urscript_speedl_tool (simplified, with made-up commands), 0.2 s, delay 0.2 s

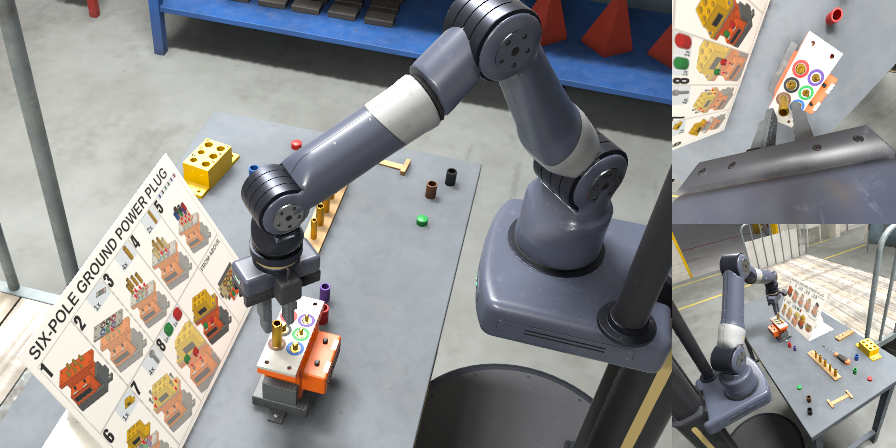R -45 901 780, 0 100 0, 87 0 49, 24. Base. Camera 1893, 3 68 74, 100 -4 0

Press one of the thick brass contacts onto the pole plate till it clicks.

speedl(in_tool([0.000, 0.000, 0.000, 0.00, 0.00, 0.00]), a=5)
rq_move(201)
set_base([0.000, 0.000, 0.00])
